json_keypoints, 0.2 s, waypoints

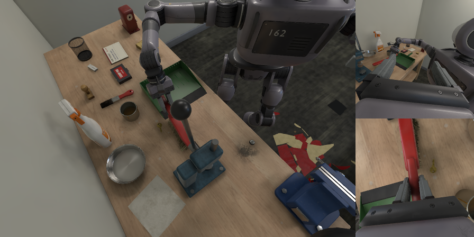R 439 -440 62, 35 28 -90, 63 -78 1, 26. L 375 71 359, -30 -95 -7, -95 30 2, 94. Camera 811 -291 692, -45 -13 -88, -18 98 -6
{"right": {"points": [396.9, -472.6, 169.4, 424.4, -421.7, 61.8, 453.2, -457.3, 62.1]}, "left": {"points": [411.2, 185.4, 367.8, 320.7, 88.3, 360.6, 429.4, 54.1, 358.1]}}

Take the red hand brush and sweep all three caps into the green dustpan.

{"right": {"points": [379.5, -446.6, 165.3, 416.0, -404.1, 58.7, 428.6, -419.7, 58.7]}}
